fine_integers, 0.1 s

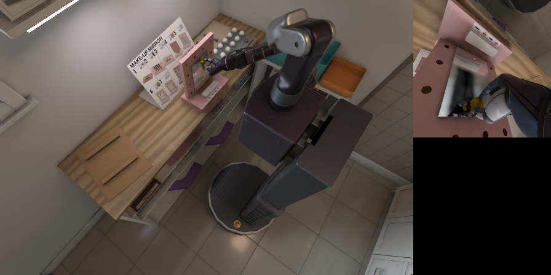R 515 -226 1030, 100 5 0, -2 50 -87, 9, tips 13 25 104, 13 56 105, 5 37 53, -9 36 47, -18 35 43. Base. Camera -18 352 1817, 30 -31 -90, -77 -64 -4
51463,-22593,103020,-8496,13807,-7784,935,1286,2470,10397,1322,5592,10501,520,3736,5282,-883,3589,4684,-1831,3516,4291,0,0,0

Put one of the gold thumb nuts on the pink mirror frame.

51697,-22559,103062,-8616,13917,-7712,0,1559,5057,9306,1743,2888,9294,519,3689,5352,-900,3606,4649,-1795,3520,4304,1,-11,-1
